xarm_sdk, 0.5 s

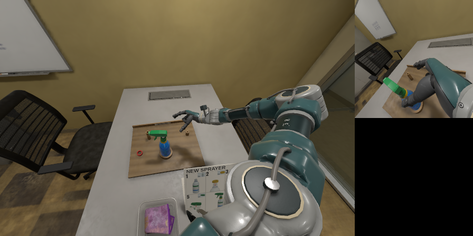R 486 -363 311, 29 81 -52, 93 -35 -3, 96, tips 15 -12 123, 24 106 124, 6 106 125, -10 40 66, -22 39 60. Base. Head -39 47. Camera 113 -57 872, 53 -43 -73, -63 -78 0
arm.set_servo_cartesian([486.4, -363.2, 311.0, -177.0, -58.8, 66.6])
arm.set_gripper_position(850)
arm.move_thumb(14.9, -12.0, 122.7)
arm.move_index(23.7, 105.6, 124.4)
arm.move_middle(6.4, 106.1, 125.4)
arm.move_ring(-9.8, 40.1, 65.8)
arm.move_little(-21.7, 39.0, 59.7)
base.move(0.0, 0.0, 0.0)
head.move(-39.1, 46.9)

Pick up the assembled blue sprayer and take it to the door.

arm.set_servo_cartesian([498.7, -326.5, 224.4, -179.8, -78.4, 76.1])
arm.move_thumb(14.9, -12.1, 122.7)
arm.move_index(23.2, 105.6, 124.6)
arm.move_middle(6.1, 105.9, 125.5)
arm.move_ring(-9.9, 39.9, 65.1)
arm.move_little(-21.5, 39.0, 59.8)
